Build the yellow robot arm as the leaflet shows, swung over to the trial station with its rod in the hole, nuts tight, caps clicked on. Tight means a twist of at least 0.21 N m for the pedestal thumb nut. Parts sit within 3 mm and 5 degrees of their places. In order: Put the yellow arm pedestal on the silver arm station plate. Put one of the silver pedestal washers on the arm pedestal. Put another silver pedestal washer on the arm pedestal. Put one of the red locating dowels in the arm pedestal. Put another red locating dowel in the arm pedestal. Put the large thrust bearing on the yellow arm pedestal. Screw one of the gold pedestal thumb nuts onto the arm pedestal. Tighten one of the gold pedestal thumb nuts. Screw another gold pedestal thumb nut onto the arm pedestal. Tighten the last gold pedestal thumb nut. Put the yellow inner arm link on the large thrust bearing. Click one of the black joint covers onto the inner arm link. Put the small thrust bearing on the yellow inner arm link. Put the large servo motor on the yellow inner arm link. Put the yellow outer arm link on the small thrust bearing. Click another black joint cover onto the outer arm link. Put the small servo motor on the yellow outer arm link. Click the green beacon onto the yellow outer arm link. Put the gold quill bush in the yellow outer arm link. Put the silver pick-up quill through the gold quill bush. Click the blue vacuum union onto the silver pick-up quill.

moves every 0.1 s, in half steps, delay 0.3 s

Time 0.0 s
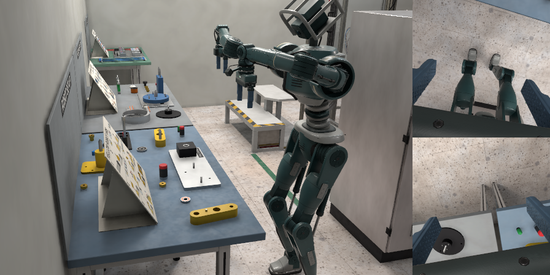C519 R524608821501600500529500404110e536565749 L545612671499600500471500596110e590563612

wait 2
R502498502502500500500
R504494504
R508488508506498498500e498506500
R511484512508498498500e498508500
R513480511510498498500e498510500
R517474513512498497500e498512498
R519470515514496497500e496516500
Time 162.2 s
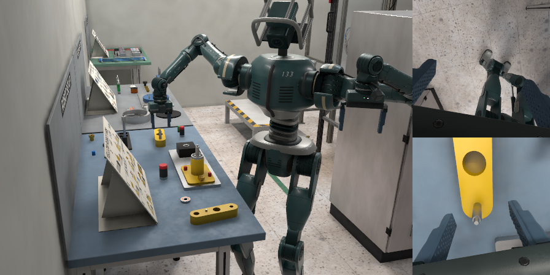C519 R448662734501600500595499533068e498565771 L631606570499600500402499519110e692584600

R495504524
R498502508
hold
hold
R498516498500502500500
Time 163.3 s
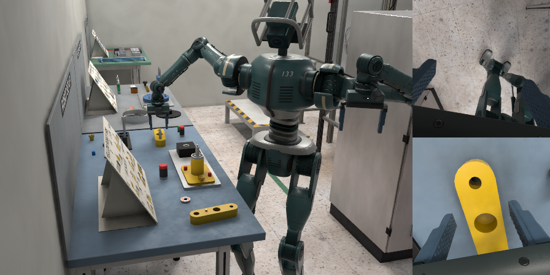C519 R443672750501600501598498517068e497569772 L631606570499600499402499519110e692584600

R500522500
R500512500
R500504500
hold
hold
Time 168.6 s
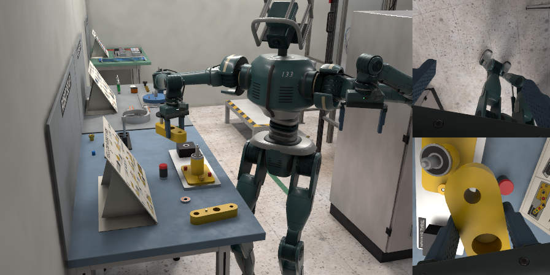C519 R475639641500600501423501436052e454597712 L631606570499600499402500519110e691585600

R542502508
R522510503
R506520502
R500522500
R500520500
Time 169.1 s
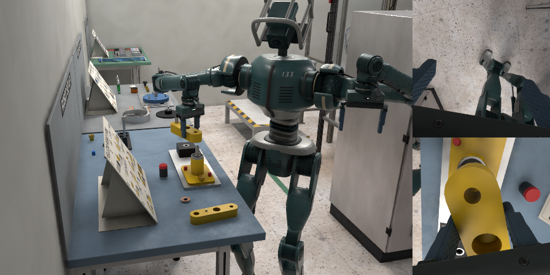C519 R490639643499600502423501437052e454599707 L631606570499600499402500519110e691585600

R500516500
R500512502
R500508500
R500508500
hold
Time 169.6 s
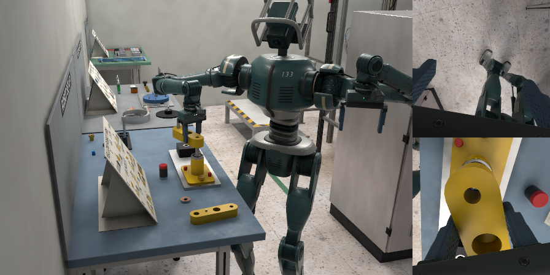C519 R491645643500600502423501437052e454601708 L631606570499600499402500519110e691585600

R498500500500500502500
R500498500
hold
hold
hold
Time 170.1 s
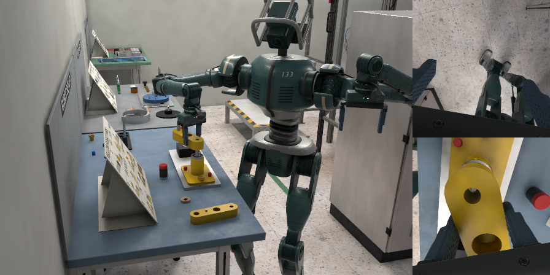C519 R491647643500600502423501436052e454602708 L631606570499600499402500519110e692585600

R500502500
R500512500
R500522500
R500526500
R500528500
R500522500
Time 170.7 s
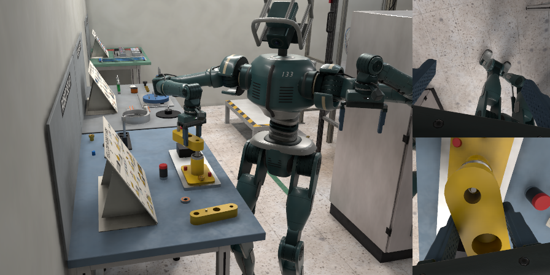C519 R491649643499600502423500437052e455602708 L631606570499600499402500519110e691585600

R500514500
R500506500
hold
hold
hold
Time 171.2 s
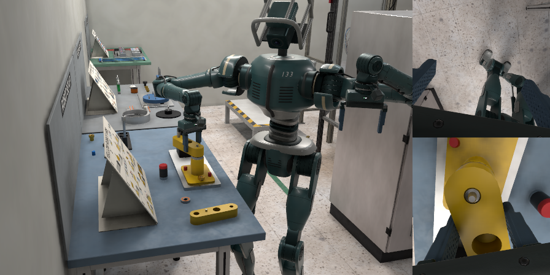C519 R491655643500600501423500437052e455604709 L631606570499600499402500519110e691585600

R500502500500500500510
hold
hold
hold
R498488500
R500470500
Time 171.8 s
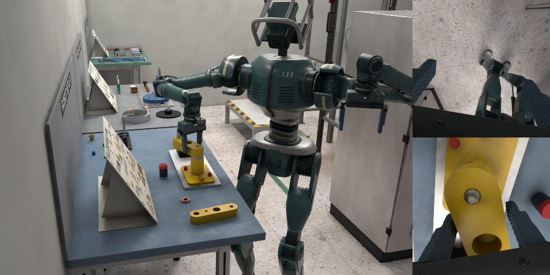C519 R491655643500600501423501437062e455604710 L631606570499600499402499519110e691585600

R500456500
R500450500
R496448502
R492448504
R476452511500502500500
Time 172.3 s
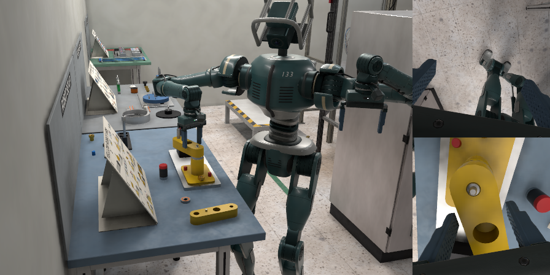C519 R491648643500600501423500437062e455603709 L631606570499600499402499519110e691585600

R451458522
R429466533500504500500
R414472542500504500500
R406482546500504500500
R402496546502506500500
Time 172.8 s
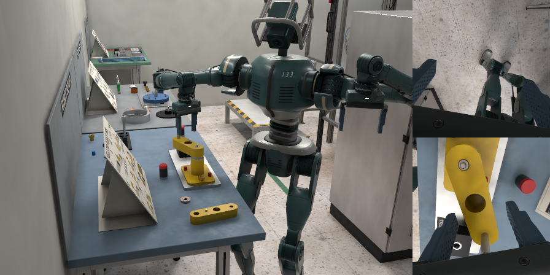C519 R483636647500600501422500437062e454597712 L631606570499600500402499519110e691585600

R404514544
R406530544500504502500
R408542544500504502500
R410546544500506500500
R412548542
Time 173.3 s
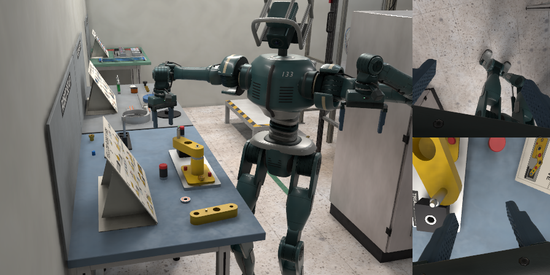C519 R458635658500600502419501441062e458592731 L631606570499600499402499519110e692585600

R412550542500504502500
R412550542500504502500
R412548542498506502500
R412548542
R412548542500504500500
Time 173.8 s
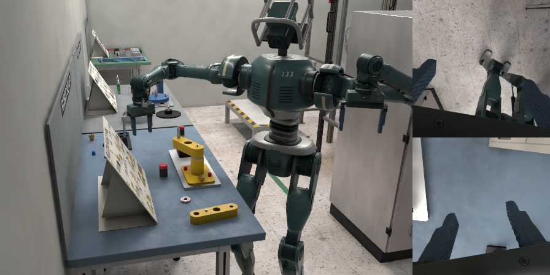C519 R434648670501600502417501444062e461590739 L631606570499600499402499519110e692585600

R414548540500504500500
R414550540500504502500
R414548538500504502500e486520463
R418546538500504500500
R429536529500504500500
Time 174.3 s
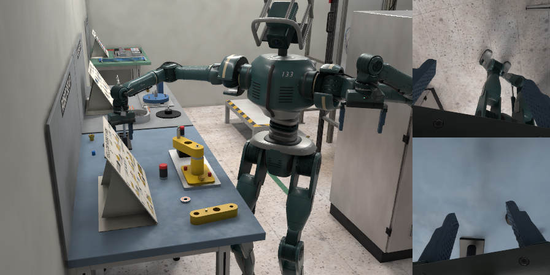C519 R410661681501600501415501448062e460593736 L631606570499600499402499519110e692585600

R451530520
R472516509500502502500
R490506502
hold
R500500498
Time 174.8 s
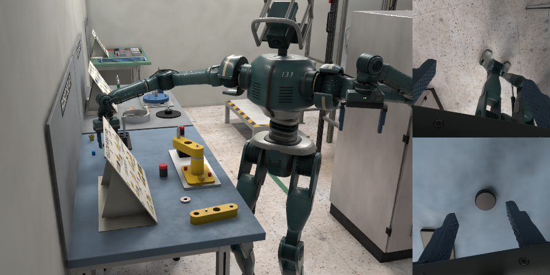C519 R392671689502600501413502450062e456599724 L631606570499600499402499519110e692585600

hold
R498510496500500500486
R498526494
R498540496
R500542498
R500536500
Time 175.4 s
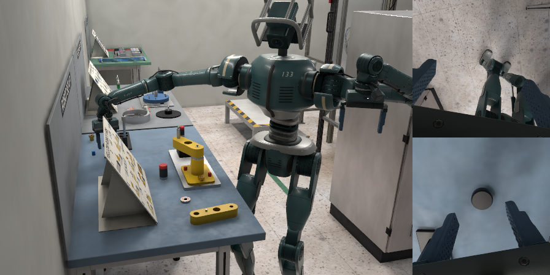C519 R391672689501600501413501451057e456600723 L631606570499600499402499519110e691585600

R500530500
R500520500
hold
hold
R500500500
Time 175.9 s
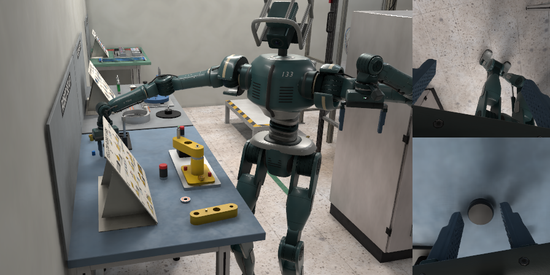C519 R391682689501600501413501451048e456605718 L631606570499600499402499519110e691585600

hold
R500500500500500500460
R500500500500500500460
R500500500500500500460
R500500500500500500462
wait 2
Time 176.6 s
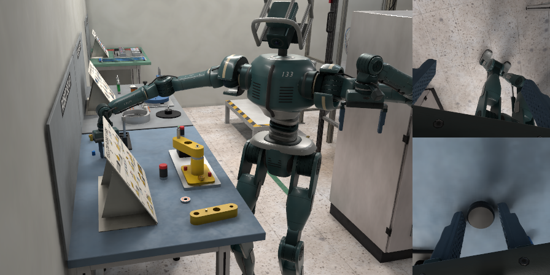C519 R391683689501600501413501451038e456605718 L631606570499600499402500519110e691585600

R500490500
R500470500
R504456498
R512450493
R531450483
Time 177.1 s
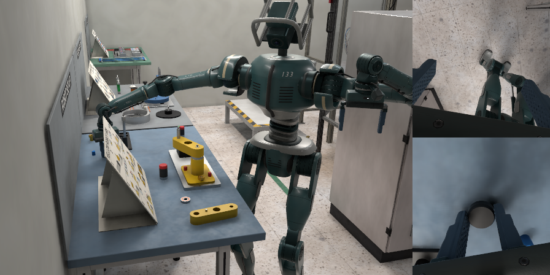C519 R391682689501600501413501451033e456605718 L631606570499600499402500519110e691585600

R557454471
R576458463
R588460456
R592460454498500498500
R594458452
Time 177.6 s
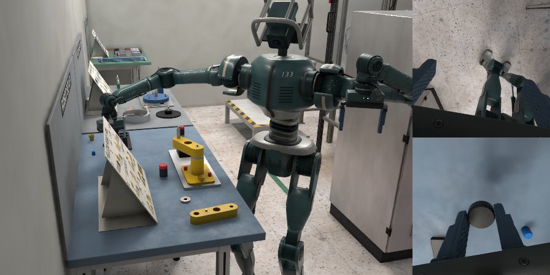C519 R400669684500600501413501451033e457598728 L631606570499600499402500519110e691585600

R594458452
R594458452
R594458452
R594458452
R592460452
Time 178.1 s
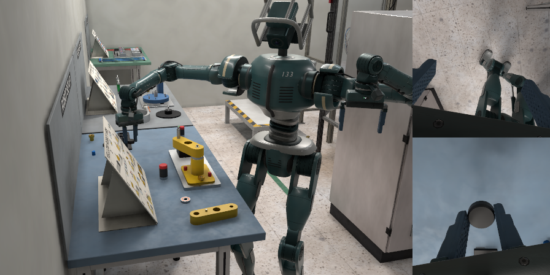C519 R424658672500600501413500450033e460592737 L631606570499600499402500519110e691585600

R594460452
R592458452
R594460452
R594464452e482508449
R596472450
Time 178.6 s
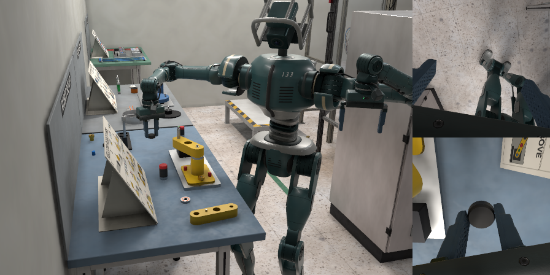C519 R449646660500600500413500450033e460592736 L631606570499600499402500519110e691585600

R598484450
R600498450
R596504452
R592506452500498500500
R578504461
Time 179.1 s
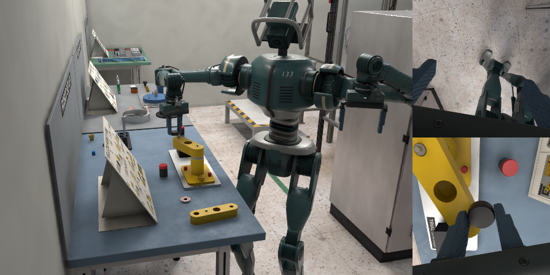C519 R475639647500600501413500450033e455595721 L631606570499600499402500519110e692584600

R559504471
R533502483
R514500493
hold
R500500500
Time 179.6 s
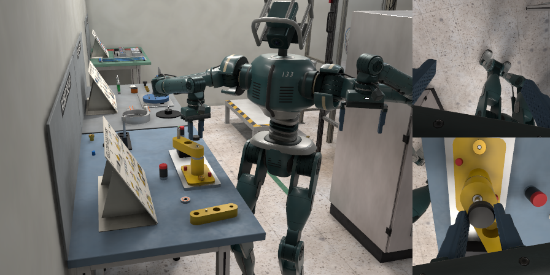C519 R496640637499600501414500450033e455601699 L631606570499600499402500519110e692584600

hold
R500508498
R500522498
R500528500500500498500
R500526500
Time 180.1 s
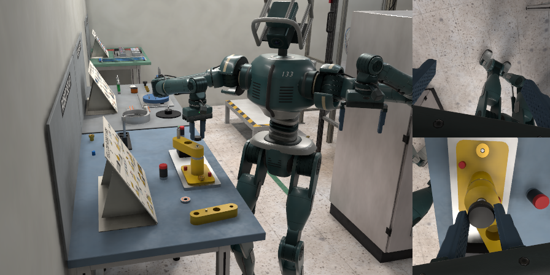C519 R497640637500600500414500450033e455601697 L631606570499600499402500519110e692584600

R498522500
R500520500
R500516500
R500514500
R500514500
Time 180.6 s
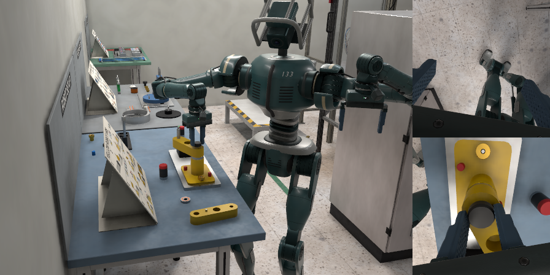C519 R497646636501600501414501450033e455604699 L631606570499600499402499519110e692584600

hold
R500516500
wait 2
R500504500
R500496500
R500494500
hold
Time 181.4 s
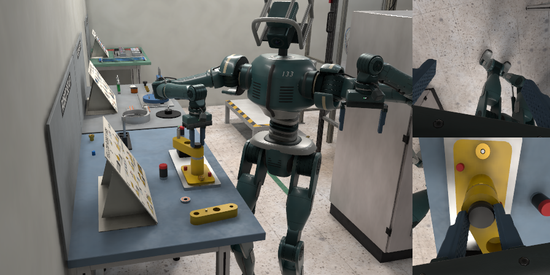C519 R497647637500600500413500450033e455604699 L631606570499600499402499519110e692584600

hold
hold
R500494500500500500517
hold
hold
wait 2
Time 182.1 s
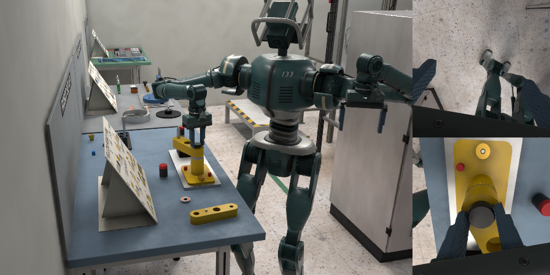C519 R497647636500600500413500450036e455604699 L631606570499600499402500519110e692584600

hold
R500490500
R500472500
R500458494
R497454488
R493472468
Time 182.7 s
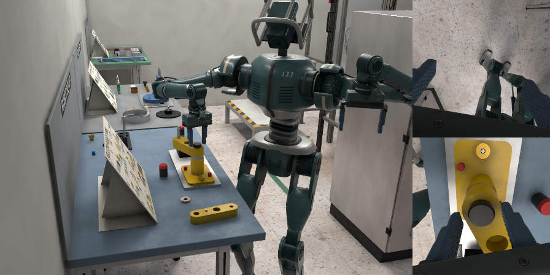C519 R497646637501600500414501450050e455604699 L631606570499600499402500519110e692584600

R487504442
R485534423
R482552415
R482564415e520518443
R482570417
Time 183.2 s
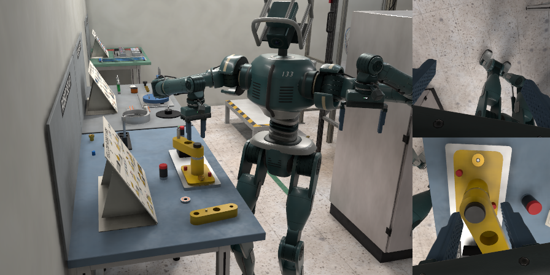C519 R495638630501600501414501450050e456602692 L631606570499600499402500519110e692584600

R482572419
R485574421
R485572421
R485568425
R487558438498502502500
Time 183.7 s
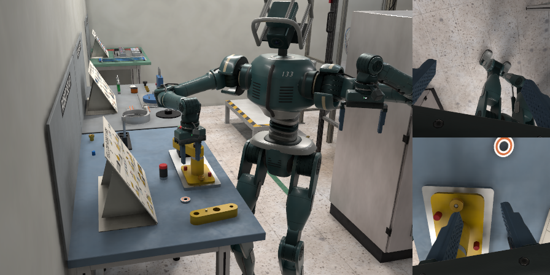C519 R491655607501600501413501450050e461607676 L631606570499600499402500519110e692584600

R490544454
R493526472
R497512488
hold
hold
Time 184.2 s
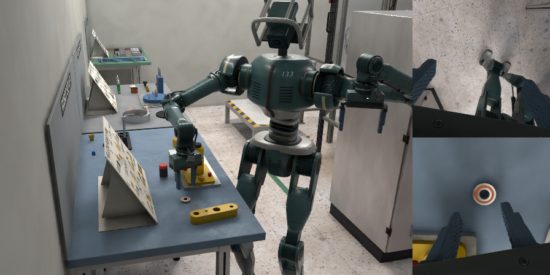C519 R488671590501600501413501451050e470613663 L631606570499600499402500519110e692584600

hold
Re496492502
Re494478498
Re492468496
Re492464494
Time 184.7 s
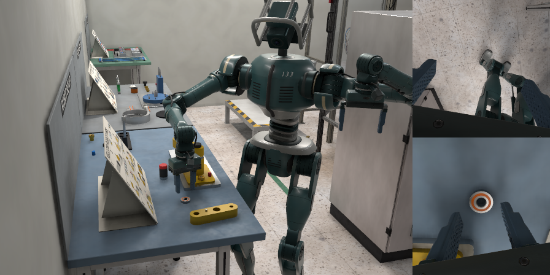C519 R488673588500600501413501451050e471613662 L631606570499600499402499519110e692584600

Re494466494
R500498500500500498500
hold
hold
R502518500
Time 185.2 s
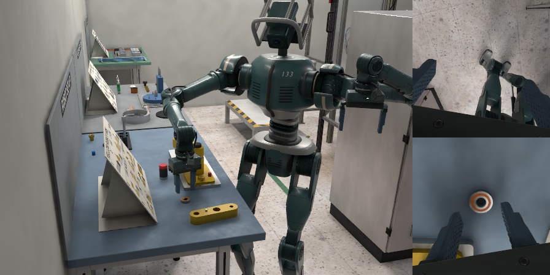C519 R488673588500600501413500451050e470605661 L631606570499600499402499519110e692584600

R502534498
R502540500
R500536500
R500530500
R500524500500498502500
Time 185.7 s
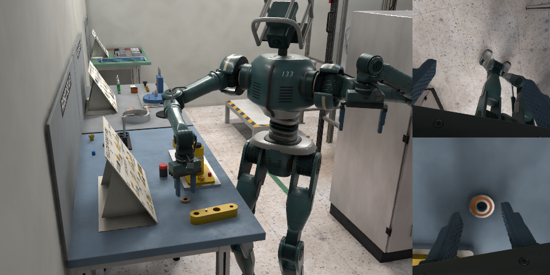C519 R488677588501600501413501451050e470606660 L631606570499600499402500519110e692584600

R500514500
hold
hold
hold
hold
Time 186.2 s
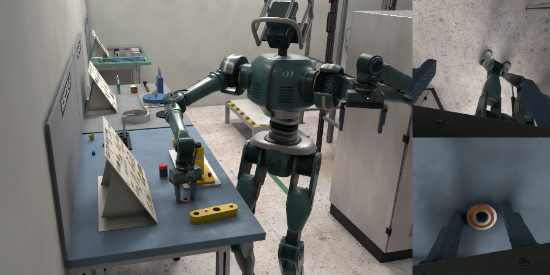C519 R488683588500600501413500450050e472610659 L631606570499600499402499519110e692584600

hold
R498498500
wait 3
R500500500500500500460
R500500500500500500460
R500500500500500500460
R500500500500500500463
hold
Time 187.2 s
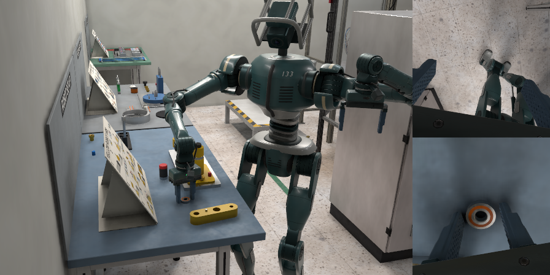C519 R488683588500600501413500450042e472610660 L631606570499600499402499519110e692584600

hold
R500490500
R500470500
R500454504
R499448512
R493446532500502500500
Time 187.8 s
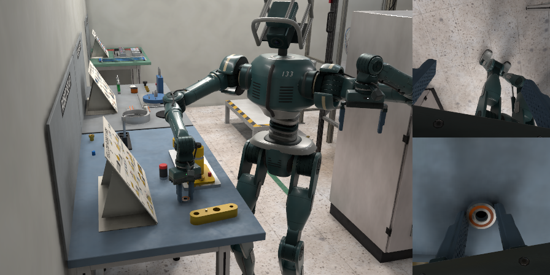C519 R487681588500600501413500450035e471609660 L631606570499600499402500519110e692584600

R488442557500504498500
R485440577500504498500
R484438589502504500500e455462580
R484438593502504500500
R484438595
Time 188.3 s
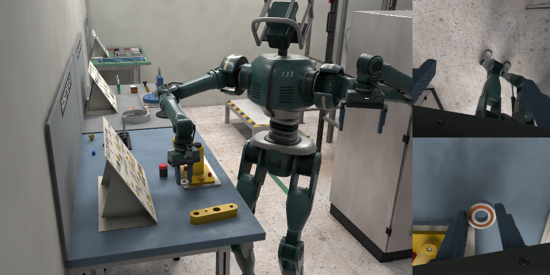C519 R485667597500600500413500451035e465603667 L631606570499600500402499519110e692584600

R484438595502504498500
R482438593
R482438593502504500500
R482438595502504500500
R484438593
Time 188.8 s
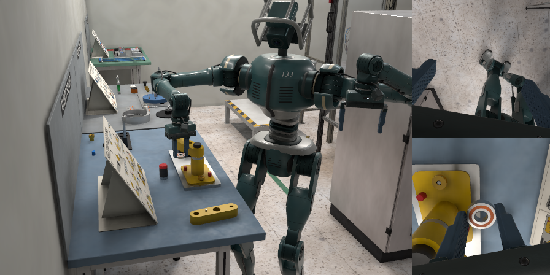C519 R481650622500600500411500454035e455594690 L631606570499600500402499519110e692584600

R484442591502502500500
R485452577502504500500
R488464557
R493480532
R499490512
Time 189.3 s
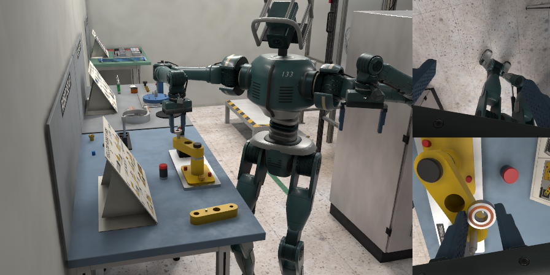C519 R476634646499600500410500457035e454589716 L631606570499600500402499519110e692584600

R500498502
hold
hold
hold
R501500522
R504502542
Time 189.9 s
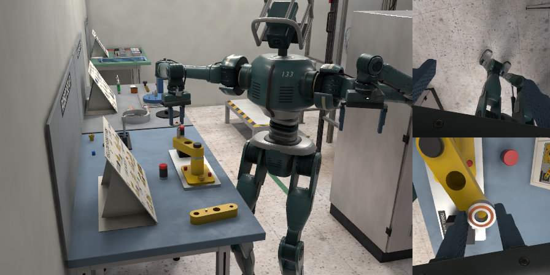C519 R475630652500600501409500458035e456587724 L631606570499600499402500519110e692584600

R504502548
R504504542
R503514524500500498500
R500522508
R500524500
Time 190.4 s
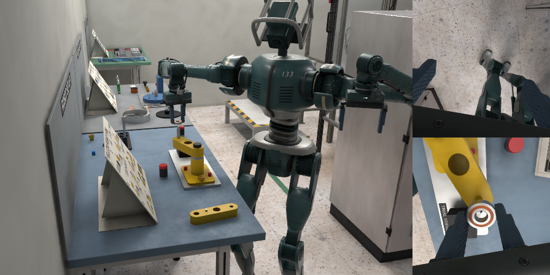C519 R475630660500600501409500458035e458588731 L631606570499600499402499519110e691584600

R500524500
R500524500
R500524500
R500528500
R500536500
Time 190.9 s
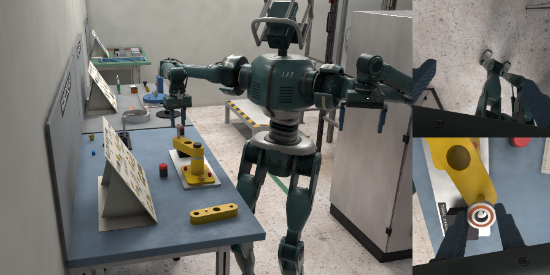C519 R475636662501600501409501458035e459588735 L631606570499600499402499519110e692584600

R500538500
R500536500
R500528500
R500516500
R500506500
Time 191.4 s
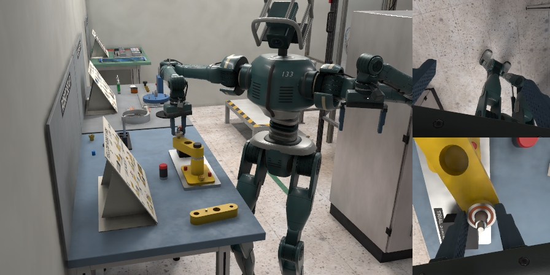C519 R475645662501600501409501458035e460590736 L631606570499600499402499519110e692584600

hold
hold
R500502500500500500513
hold
hold
hold
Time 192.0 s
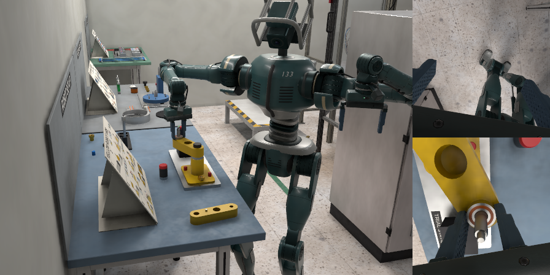C519 R475648662501600501409501458035e460590736 L631606570499600499402499519110e692584600

R500490500
R500474500
R500460500
R500452500
R500450500
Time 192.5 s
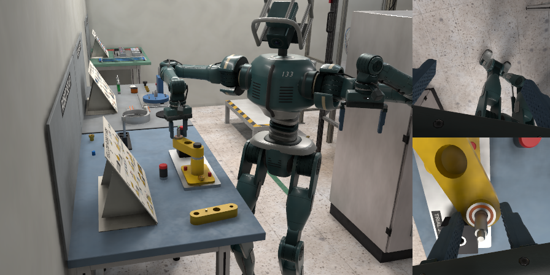C519 R475647662500600501409501458048e460590736 L631606570499600499402500519110e692584600

R500450500
R498452496
R496454490
R487472477500498500500
R474502455500496500500e486496457
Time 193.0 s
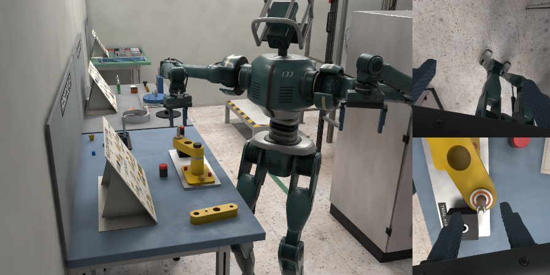C519 R475634662500600500409500458048e459589735 L631606570499600499402500519110e692584600

R467532439500494500500e484498449 Le502498502
R465558437500494500500
R467572441500496500500
R470582445500496500500
R474582451498494502500
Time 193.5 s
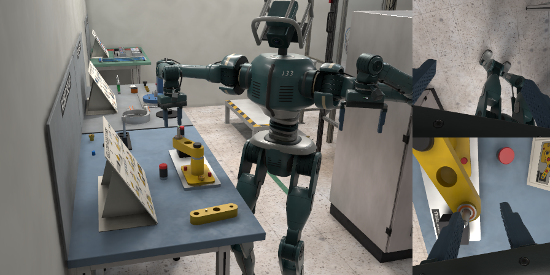C519 R470633651501600501411501455048e456588726 L631606570499600499402500519110e692584600

R476578457
R481566467
R487548477500498500500
R493528484
R498512494
